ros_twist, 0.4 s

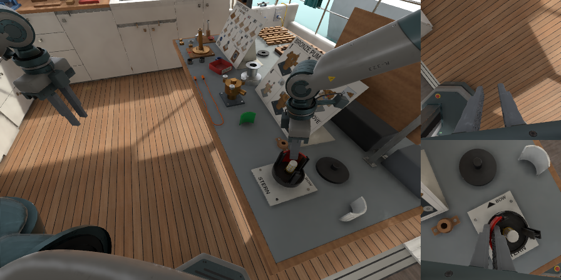R 539 -128 106, -2 -23 -97, -100 2 1, 7. L 406 557 188, 1 -1 -100, 99 17 0, 29. Base. Camera 129 24 579, 62 20 -76, 31 -95 0

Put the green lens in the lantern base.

right_twist: {linear: {x: 0.001, y: 0.000, z: 0.003}, angular: {x: 0.01, y: 0.00, z: 0.00}}
right_gripper: {position: 0.029}
left_twist: {linear: {x: 0.000, y: 0.000, z: 0.000}, angular: {x: 0.00, y: 0.00, z: 0.00}}
left_gripper: {position: 0.029}
cmd_vel: {linear: {x: 0.000, y: 0.000}, angular: {z: 0.000}}
